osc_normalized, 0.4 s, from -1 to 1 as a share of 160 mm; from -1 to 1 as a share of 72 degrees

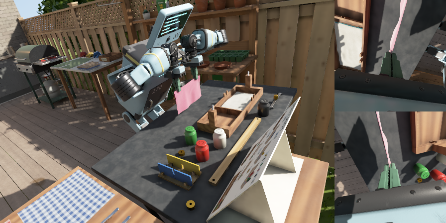R 371 -153 1002, 10 0 -100, 100 1 10, 2. L 373 21 1004, 8 1 -100, -100 -1 -8, 2. Base. Camera 1022 -959 1425, -61 64 -47, 77 61 -17

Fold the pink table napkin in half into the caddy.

[0.000, 0.000, 0.000, 0.000, 0.000, 0.000, 1.00, 0.000, 0.000, 0.000, 0.000, 0.000, 0.000, 1.00, 0.000, 0.192, 0.001]
